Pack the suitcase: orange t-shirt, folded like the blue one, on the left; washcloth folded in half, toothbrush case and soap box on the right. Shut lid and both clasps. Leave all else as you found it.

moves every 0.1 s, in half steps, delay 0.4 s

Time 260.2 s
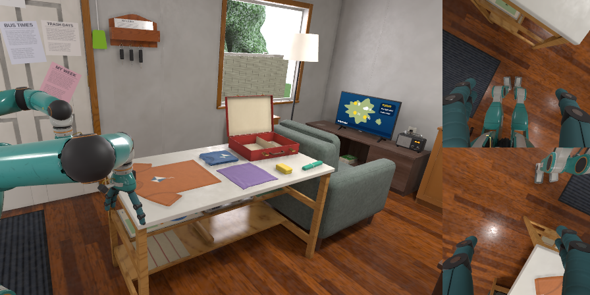C521 R439635442501600500413501549126t500425646i512574647m488574647e448558370 L371624485500600500587500450126t500575645i512426647m488426647e310567531

B502460536
B502460536
B501460537
B501460537
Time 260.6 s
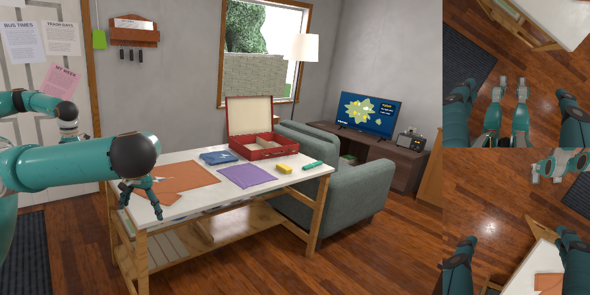C521 R450635448501600500408501539126t500425646i512574647m488574647e466558377 L378624483500600500592500460126t500575645i512426647m488426647e313567522

B501460537
B501459537
B502459537
B502459537
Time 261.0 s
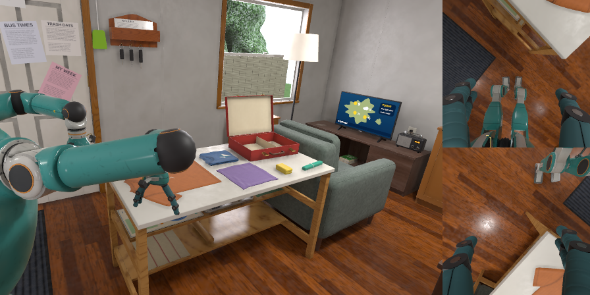C521 R461635455501600500404501529126t500425646i512574647m488574647e485558386 L385624482500600500596500470126t500575645i512426647m488426647e316567513

B501460537
B501460536
B501460536
B501460536
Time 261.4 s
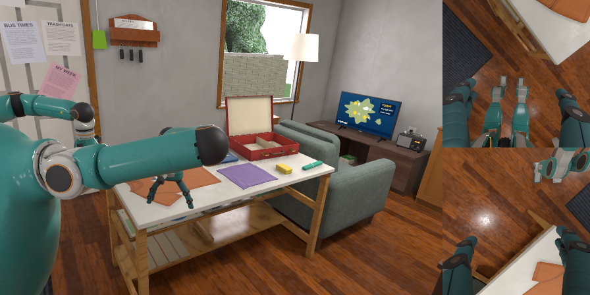C521 R471635463501600500402501517126t500425646i512574647m488574647e503558398 L393624481500600500598500482126t500575645i512426647m488426647e321567504

B502460536
B502461536
B501462535
B501462535
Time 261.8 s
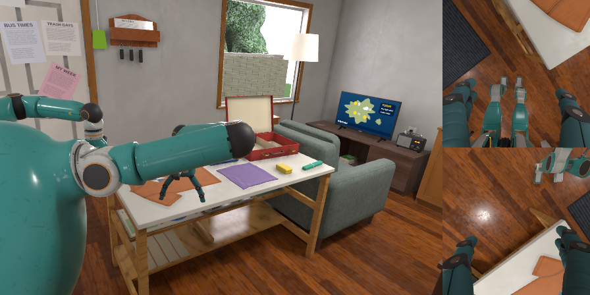C521 R481635472501600500400501506126t500425646i512574647m488574647e520558411 L401624482500600500600500493126t500575645i512426647m488426647e326567496

B501462534
B501463534
B501464533
B501464532
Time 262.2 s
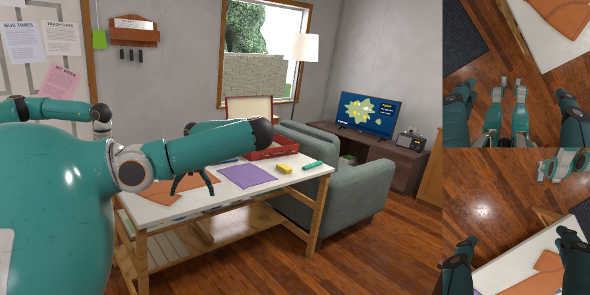C521 R488635483501600500400501495126t500425646i512574647m488574647e534558426 L408624483500600500600500504126t500575645i512426647m488426647e332567489

B501465531
B501466531
B501467531
B501468530
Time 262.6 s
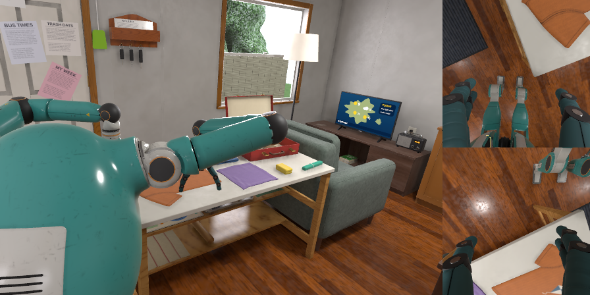C521 R495635493501600501401501485126t500425646i512574647m488574647e546558441 L415624485500600500599500514126t500575645i512426647m488426647e339567483

B501469528
B501470527
B501471526
B500472526
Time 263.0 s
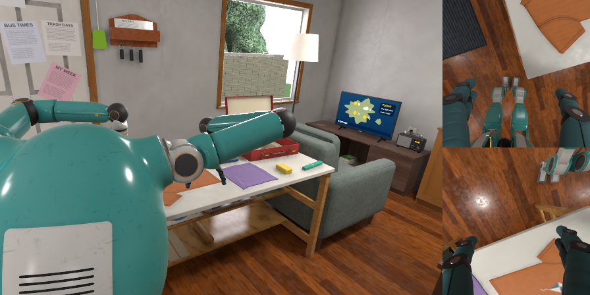C521 R499635503501600501403501476126t500425646i512574647m488574647e556558456 L421624487500600500597500523126t500575645i512426647m488426647e345567478

B500473525
B501474524
B501475522
B500477521
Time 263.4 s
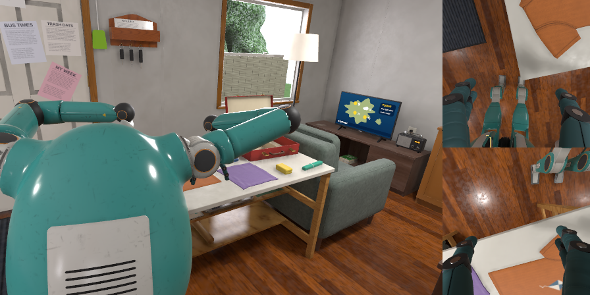C521 R503635512501600501405501468126t500425646i512574647m488574647e563558470 L426624490500600500595500531126t500575645i512426647m488426647e351567475

B500478520
B500479519
B500481517
B501482516
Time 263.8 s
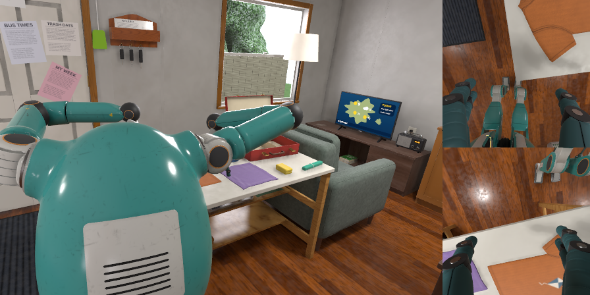C521 R505635520501600501408501461126t500425646i512574647m488574647e568558483 L430624492500600500592500538126t500575645i512426647m488426647e357567472

B501484515
B500485514
B500486513
B500488511
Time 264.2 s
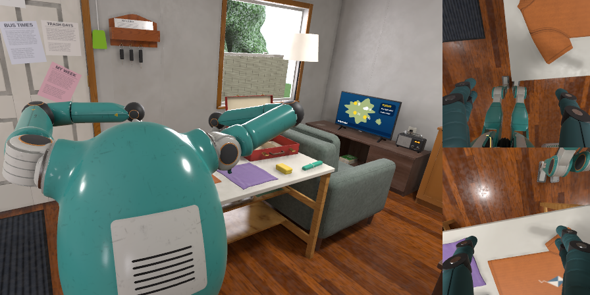C521 R507635526500600501410501456126t500425646i512574647m488574647e572558493 L433624494500600500590500543126t500575645i512426647m488426647e361567469

B500489510
B500491508
B500492507
B500494506
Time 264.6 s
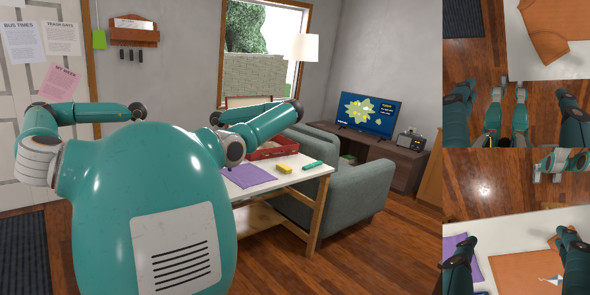C521 R507635531500600501412501452126t500425646i512574647m488574647e574558501 L435624496500600500588500547126t500575645i512426647m488426647e365567468

B500495504
B500497503
hold
B500498500
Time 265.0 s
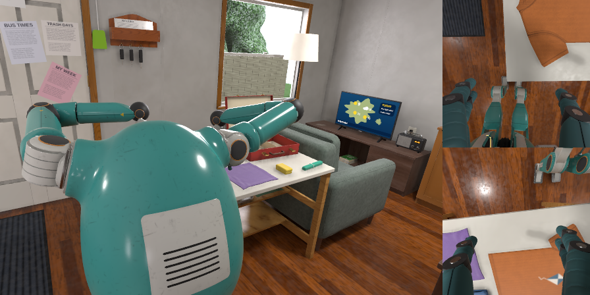C521 R508635534500600501413501450126t500425646i512574647m488574647e575558506 L436624497500600500587500549126t500575645i512426647m488426647e367567468

B500495500
B500490500
B500485500
B500481499
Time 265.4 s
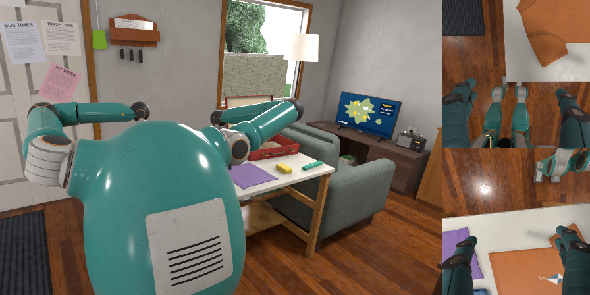C521 R508635534500600501414501449126t500425646i512574647m488574647e575558508 L437624497500600500587500550126t500575645i512426647m488426647e368567467

B500477499
B500473500
B500470500
B500468500
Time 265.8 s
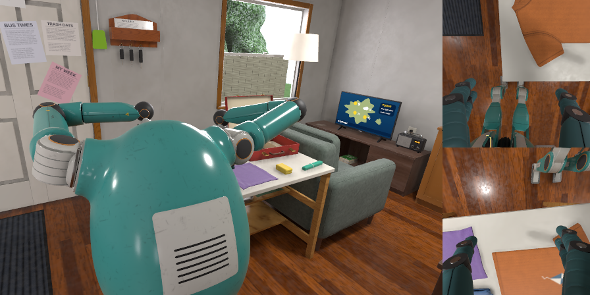C521 R512635537501600501414501449126t500425646i512574647m488574647e579558510 L441624500501600500587500550126t500575645i512426647m488426647e371567469

B500466500
B500464500
B500464499
B500464499
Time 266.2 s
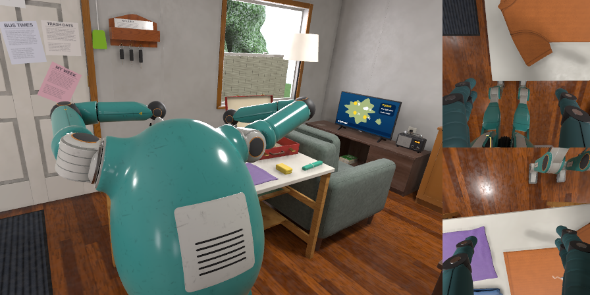C521 R525635544500600501414501449126t500425646i512574647m488574647e592558517 L453624507500600500587500550126t500575645i512426647m488426647e384567477

B500464499
B500465500
B500467500
B500470500
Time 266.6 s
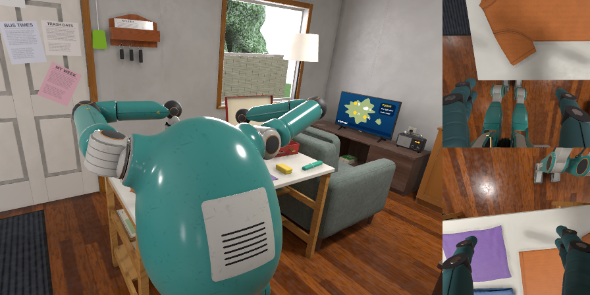C521 R539635552500600501414501450126t500425646i512574647m488574647e606558525 L467624515500600500587500550126t500575645i512426647m488426647e398567485

B500473499
B500477499
B500481500
B500485500
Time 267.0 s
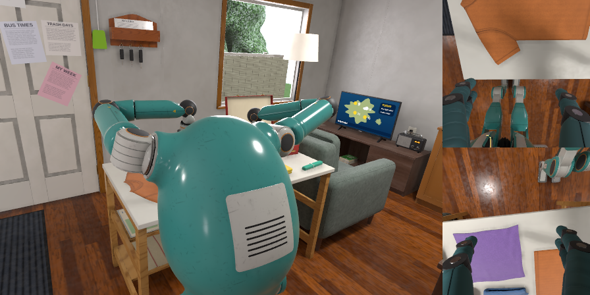C521 R550635558500600501414501450126t500425646i512574647m488574647e616558531 L479624522500600500587500549126t500575645i512426647m488426647e408567491

B500489500
B500494500
hold
hold
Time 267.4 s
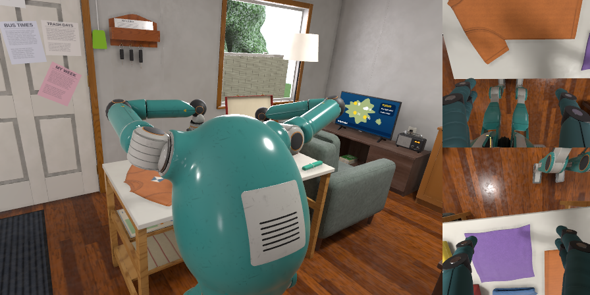C521 R559635563500600501414501450126t500425646i512574647m488574647e625558536 L487624527500600500587500549126t500575645i512426647m488426647e417567496

B500500500
B506495502
B516488506
B528480510
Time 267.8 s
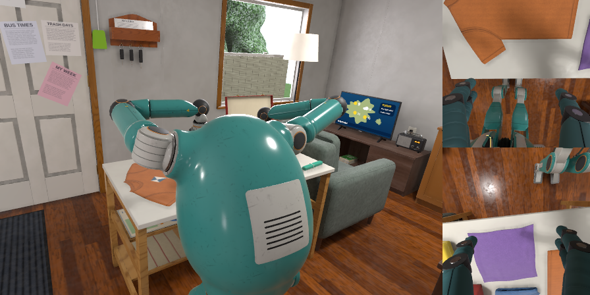C521 R561635564500600501414501450126t500425646i512574647m488574647e628558537 L489624528500600500587500549126t500575645i512426647m488426647e420567498

B537474512
B542471514
B541472514
B536475512
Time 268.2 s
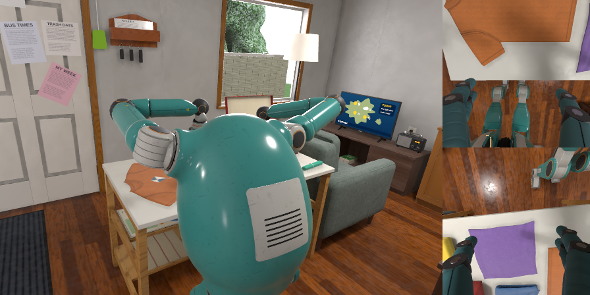C521 R560634569500600501414501449126t500425646i512574647m488574647e628558542 L489623532500600500586500550126t500575645i512426647m488426647e420567501

B527481509
B516489506
hold
hold
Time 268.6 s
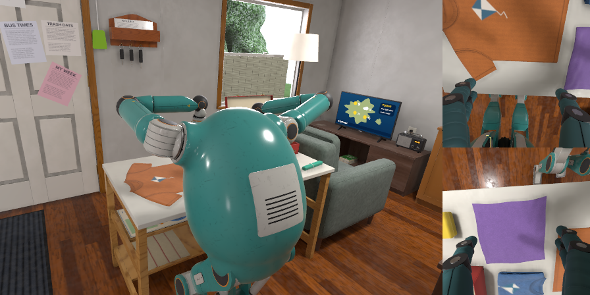C521 R556635594500600501416501445126t500425646i512574647m488574647e625558567 L487624553500600500584500554126t500575645i512426647m488426647e419567517

hold
hold
hold
hold
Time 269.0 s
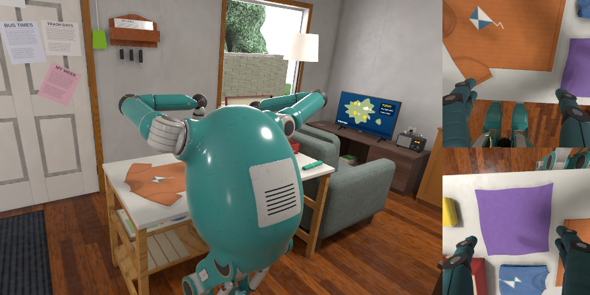C521 R554635601500600501417501444126t500425646i512574647m488574647e623558579 L486624560500600500583500555126t500575645i512426647m488426647e419567525

hold
R497502503500496500500t500502500i500498500m500498500e513588511 L489504501500494500500t500497500i500503500m500503500
R483506507500490500500t500511500i500489500m500489500e509666524 L480508504500490500500t500489500i500511500m500511500e494502494
R469510510500484500500t500512500i500488500m500488500e481634530 L472512507500486500500t500488500i500512500m500512500e483508488
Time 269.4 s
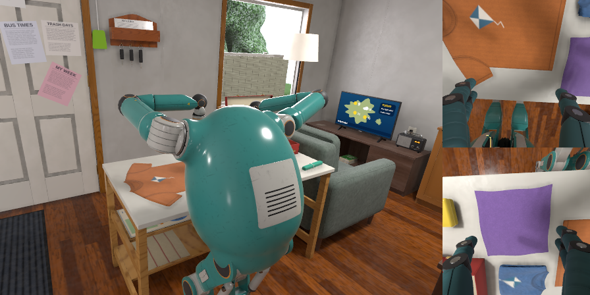C521 R555635601500600501417501444126t500425646i512574647m488574647e624558578 L486624559500600500583500555126t500575645i512426647m488426647e419567525

R466510512500482500500t500510499i500489499m500489499e469568529 L466512507500482500500t500490500i500511500m500511500e480508485
R464510511500480500500t500507499i500490499m500490499 L459516507500480500500t500492500i500511500m500511500
R462510512500478500500t500506500i500489500m500489500 L459516509500478500500t500494500i500511500m500511500
R459512514500476500500t500506500i500488500m500488500 L456518510500476500500t500494500i500511500m500511500
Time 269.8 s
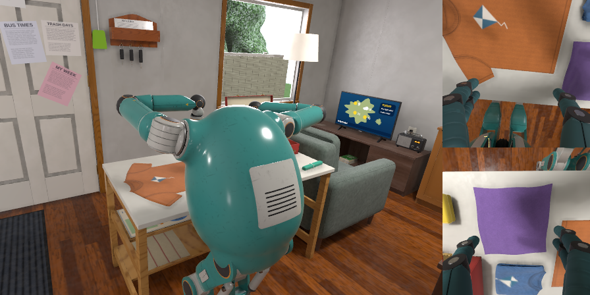C521 R552635602500600501420500440118t500432646i512567647m488567647e625576581 L483625560500600500580500559118t500568646i512433647m488433647e417568524

R456514517500474500500t500506500i500487500m500487500 L452520509500476500500t500494500i500511500m500511500
R452514517500474500500t500507500i500488500m500488500 L448520510500474500500t500493500i500511500m500511500
R450514517502472501500t500508500i500488500m500488500 L446520511500472500500t500492500i500511500m500511500
R450516517502470501500t500509500i500488500m500488500 L443524512500470500500t500492500i500512500m500512500
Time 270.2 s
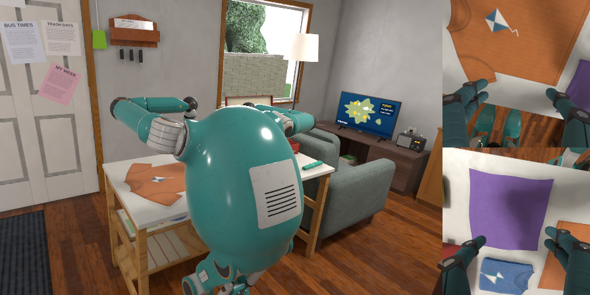C521 R544638604500600501431500428095t500442646i512553647m488553647e618588587 L474628562500600500570500572094t500558646i512447647m488447647e412570520

R449518519500470500500t500509500i500495500m500495500e452506524 L440524513502468501500t500491500i500511500m500511500
R447518520500468500500t500509500i500495500m500495500e450500523 L439524513502468501500t500491500i500505500m500505500
R444516521502468501500t500509500i500496500m500496500 L439522513500468500500t500491500i500504500m500504500
R445518519499468502500t500511500 L437526512499468502500t500489500
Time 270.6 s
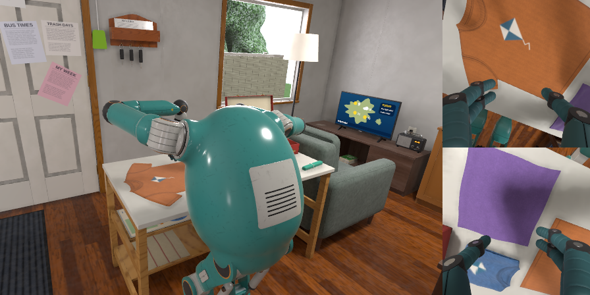C521 R534641608500600501447501415072t500450646i512539647m488539647e607595593 L462633564501600500554500584073t500550646i512460647m488460647e407572515

R444516521499468502500t500505499i500495499m500495499 L437526512499468502500t500496499i500506499m500506499
R444516521500466500500t500502500i500499500m500499500 L437524512500466500500t500498500i500501500m500501500
R445516519502466501500t500503500i500497500m500497500 L438524515502468501500t500495499i500504499m500504499
R443516518502468501500t500512498i500492499m500492499 L436524514502468501500t500497500i500499500m500499500
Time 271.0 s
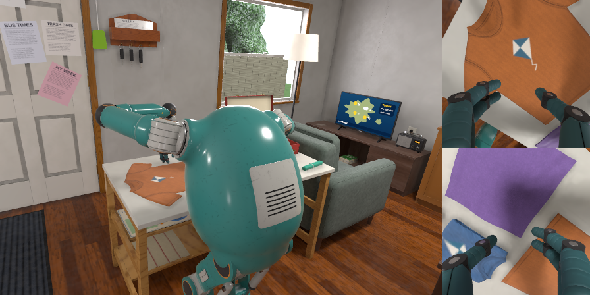C521 R522645613500600501469501405055t500461646i512532647m488532647e595598597 L449638567501600500531500595055t500539646i512467647m488467647e402574509

R444518521502470501500t500502500i500499500m500499500 L439524513500468500500
R447516520500468500500t500499500i500503500m500503500 L440524513500468500500
R447516520499468502500t500496501 L441524512499468502500
R447516518501470503500 L441522512501470503500i500499500m500499500
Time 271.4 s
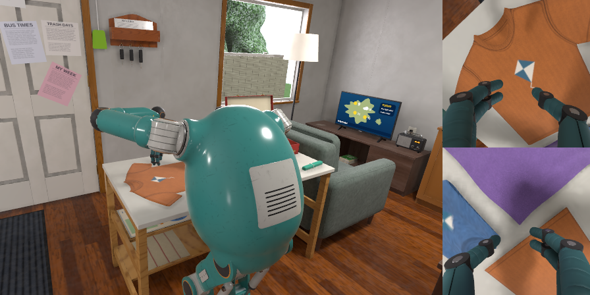C521 R509648617500600500494500400046t500466645i512529646m488529646e583601600 L435644570500600500507500600045t500533645i512471646m488471646e399577505

R452516517502472501500 L443520512502472501500
R454514516500474500500 L448520510500472500500
R454512516500474500500 L452520511500474500500
R459512515502476501500 L454518510502476501500
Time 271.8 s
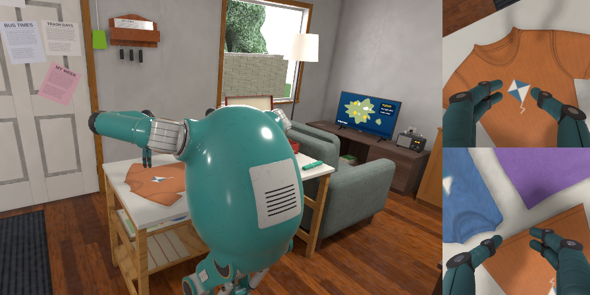C521 R497652622500600500518500402045t500468645i512530646m488530646e570603602 L422649573500600499482501598046t500532646i512470646m488470646e398580503

R461512514502478501500 L457516508501478503500
R464510513501480503500 L459516507499478502500
R468510512499482502500 L465514509500480500500
R473508510500484500500 L470512509502484501500
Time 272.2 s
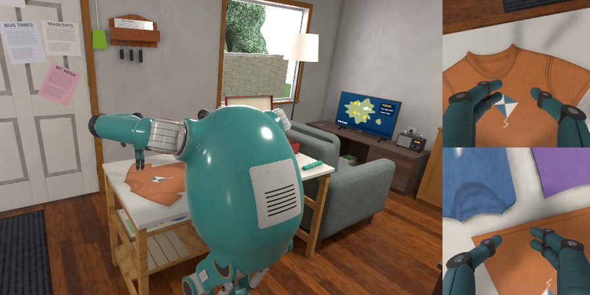C521 R487655625500600500538499408046t500468645i512531646m488531646e559603602 L410654575501600500462501593046t500533646i512469646m488469646e398582502

R477506507502486501500 L475510506502488501500
R485504506502492501500 L485506501500492500500
hold
R500500500500500500500
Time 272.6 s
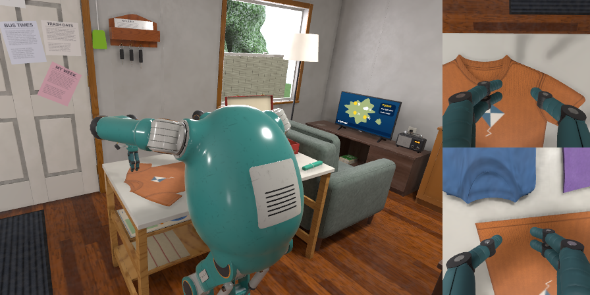C521 R480658628500600499552499414046t500468645i512531646m488531646e550602600 L402657577500600500448500585046t500533646i512469646m488469646e399585503

hold
hold
R500506500 L499506502
R502514501 L499512502
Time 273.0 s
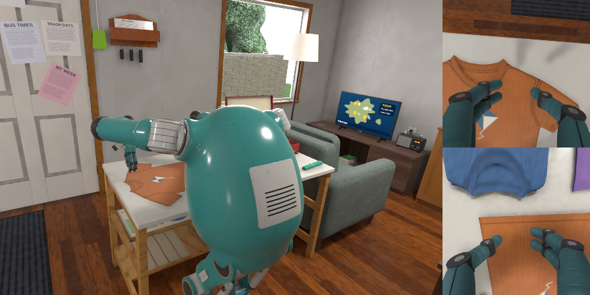C521 R477658629500600500556500417046t500468645i512531646m488531646e546601600 L399658577500600500444500583046t500532646i512469646m488469646e399585504

R502522501 L502520501
R502524501 L502524501
R500524500 L501526503
R500524500 L501524503
R502522501 L502520501499502502500
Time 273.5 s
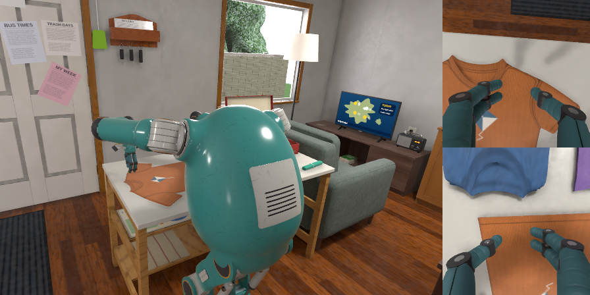C521 R477660629500600500556500417046t500468645i512531646m488531646e546602600 L399660577500600500444500583046t500532646i512469646m488469646e400586504

R501518503 L502516501
R500510500 L499510502
hold
R500500500
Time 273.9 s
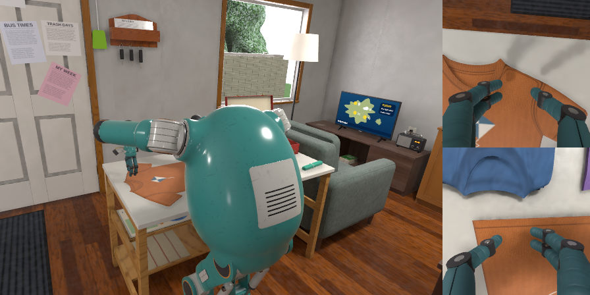C521 R477665629500600500556500417046t500468645i512531646m488531646e545604599 L399665578500600500444500583046t500533646i512469646m488469646e401589505

hold
hold
R500502500 L500502500
R500504500 L500506500
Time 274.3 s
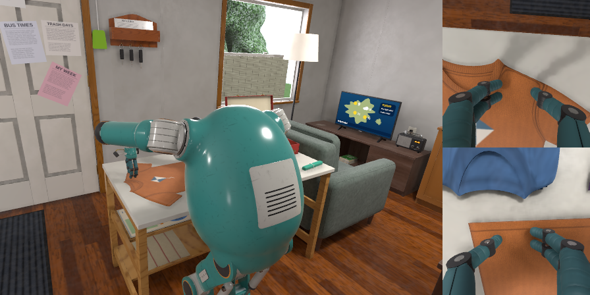C521 R478667629500600500556500417046t500468645i512531646m488531646e545605598 L399667578499600500445500583046t500532646i512469646m488469646e402590506

R500506500 L500508500
R500508500 L501506498
R500508500 L501506498
R500506500 L500508500
R500506500 L500508500
R500508500 L500506500
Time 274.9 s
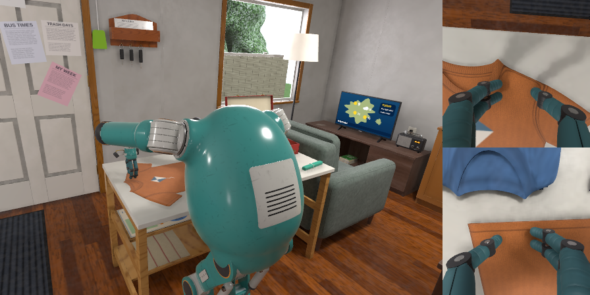C521 R478668629500600500556500417046t500468645i512531646m488531646e545606598 L399668578499600500444500583046t500532646i512469646m488469646e402591506

L500506500
L499508502
Ri500501501m500501501 L499508502
L500508500
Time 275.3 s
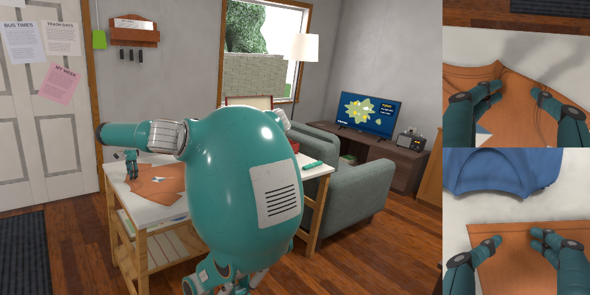C521 R478669629500600500556500417046t500468645i512531646m488531646e545606598 L399670578499600500444500583046t500533646i512469646m488469646e402591506

Lm500500501
Ri500501501 Lt500499500
hold
R500506500 L500506500
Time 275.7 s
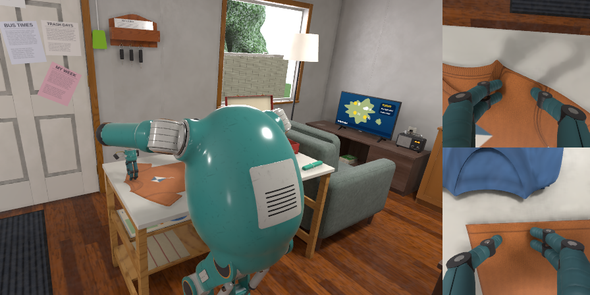C521 R478669629500600500556500417045t500468645i512531646m488531646e545606598 L399670578500600499445500583046t500532646i512469646m488469646e403592506

Ri500501501 Li500499501m500499501
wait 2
Rt500505500i500495500m500495500 Lt500495500i500505500m500505500
hold
Rt500505500i500495500m500495500 Lt500495500i500505500
Rt500505500i500495500m500495500 Lt500495500i500505500m500505500
Rt500505500i500495500m500495500 Lt500495500i500505500m500505500
Rt500505500i500495500m500495500 Lt500495500i500505500
Rt500505500i500495500m500495500 Lt500495500i500505500m500504500
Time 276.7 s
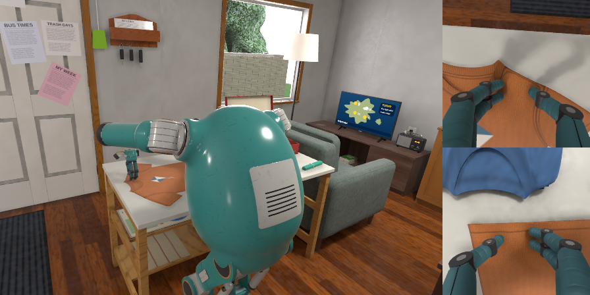C521 R478669629500600500556500417039t500472645i512528647m488528647e545606598 L399670578500600499445500583039t500528646i512472647m488472646e402592506

Rt500505500i500495500m500495500 Lt500495500i500505500m500504500
Rt500505500i500496500m500495500 L498508499t500495500i500505500m500504500
Rt500505500i500496500m500495500 Lt500495500i500505500m500504500
R500508500t500505500i500496500m500496500 Lt500495500i500504500m500504500
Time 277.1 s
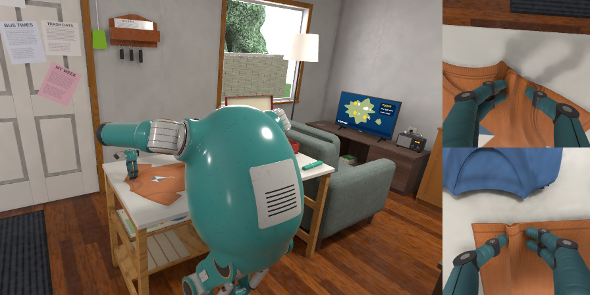C521 R478669629500600500556500417029t500477645i512523646m488523646e545606598 L399670578499600500445500583029t500523646i512477646m488476646e402592506

Rt500505500i500496500m500496500 Lt500495500i500504500m500504500
Rt500504500i500496500m500496500 L500508500t500495500i500504500
Rt500504500m500496500 Lt500495500i500504500m500504500
Rt500504500i500497500m500496500 Lt500495500i500504500
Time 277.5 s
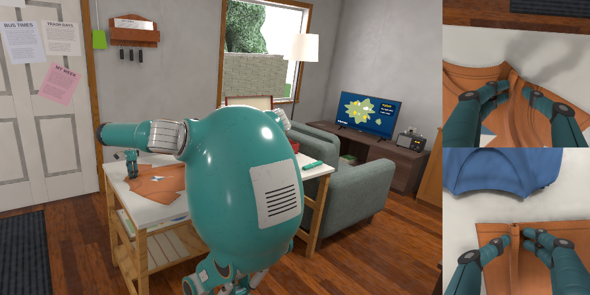C521 R477669629500600500556500417018t500483645i512519646m488518646e545606598 L399670578499600500445500583019t500518645i512482646m488481646e402592506

Rt500504501i500497501m500496501 Lt500495500i500504500m500503500
Rt500504501i500497501m500496501 Lt500496500i500504500m500503500
Rt500505500i500496500m500496500 Lt500495500i500504500m500503500
R501508503t500506500i500495500m500495500 Lt500495500i500505500m500504501
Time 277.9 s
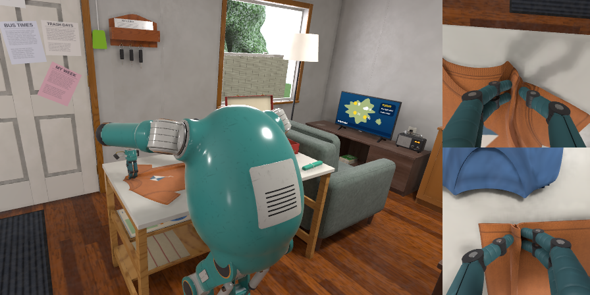C521 R477669629500600500556500417009t500488645i512515646m488514646e545606598 L399670578499600500444500583010t500512645i512486646m488485646e402592506

Rt500506500i500495500m500495500 Lt500500499i500505500
R502508501t500501499i500495500m500495500 Li500506500m500505500
R502508501i500494500 L498508499t500500499i500507499m500507499
R502508501i500493500m500498499 Li500502500
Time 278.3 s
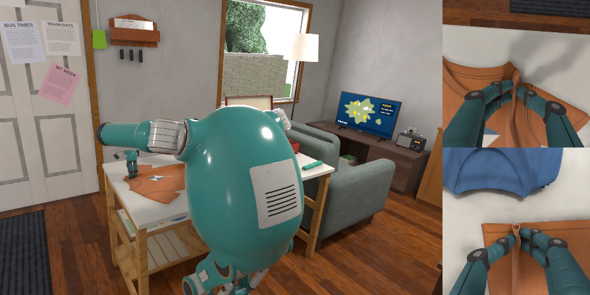C521 R477669629500600500556500417001t500492646i512511646m488510647e545606598 L399670578499600500445500583004t500509646i512488647m488486646e402592506

Rt500502499i500493499 Lt500499500m500506500
Rt500506498i500496498m500495498 Li500500499
Rt500515493i500490495m500488495 Lm500504499
Rt500523487i500484491m500482491 Lt500490496i500508497m500507497
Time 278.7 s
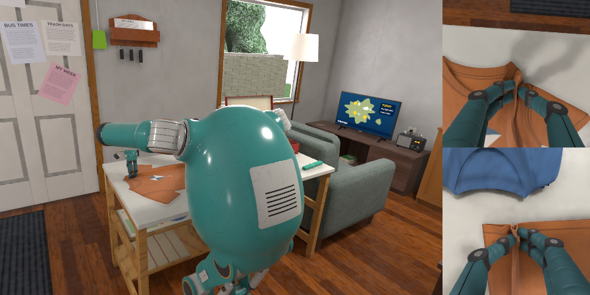C521 R477669629500600500556500417000t500491646i512508647m488508647e545606598 L399670578499600500445500583003t500511646i512491647m488490647e402592506

Rt500526485i500481490m500480490 Lt500481491i500515494m500513493
Rt500525485 L498506499t500474485i500521490m500519490
hold
hold
